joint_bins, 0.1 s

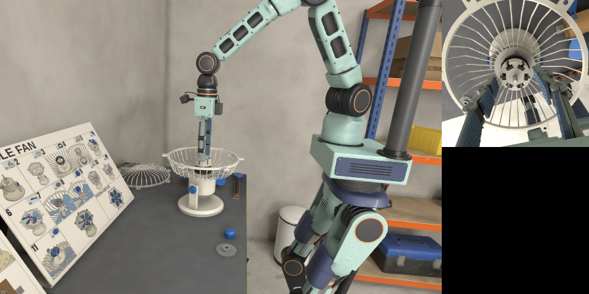R joints -30 30 -24 107 16 47 2, 488 90 198, -1 0 -100, -7 -100 0, 64. Torso joints 427. Base. Camera 369 941 449, 7 -96 -26, -99 -10 7

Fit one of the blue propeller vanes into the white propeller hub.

127 121 126 130 124 132 128 118 128 128 128 128
